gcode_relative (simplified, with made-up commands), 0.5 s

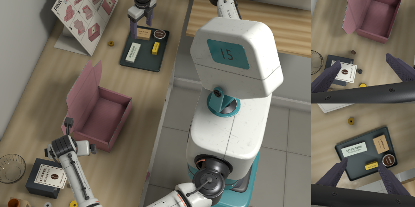R 497 -488 978, 4 -5 -100, -40 -92 3, 88. L 527 175 1019, 15 -34 -93, -91 -41 0, 128. Base. Camera 83 718 2399, 14 -51 -85, -95 -30 2

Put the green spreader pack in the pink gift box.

T1 G91 G1 X13.7 Y17.3 Z-29.8 A-3.0 B-3.8 C-26.2 S61.2
T2 G91 G1 X0.0 Y0.0 Z0.0 A0.0 B0.0 C0.0 S128.0
